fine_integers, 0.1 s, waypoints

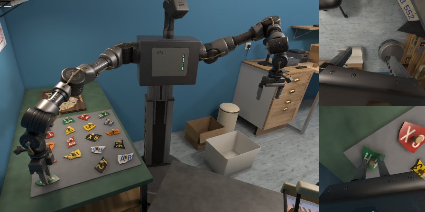R 559 -621 31, 0 0 -100, -100 4 0, 30. L 360 522 257, 0 0 -100, 0 -100 0, 110. Base. Camera 1260 -301 718, -87 19 -46, 19 98 4
55933,-62090,3139,21732,-22648,-49,3037,35980,52197,25661,31414,5,-4,11000,0,0,0

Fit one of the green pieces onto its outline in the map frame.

55888,-61992,2656,21740,-22645,-7,937,35967,52196,25673,31413,4,1,11000,19,-1,8
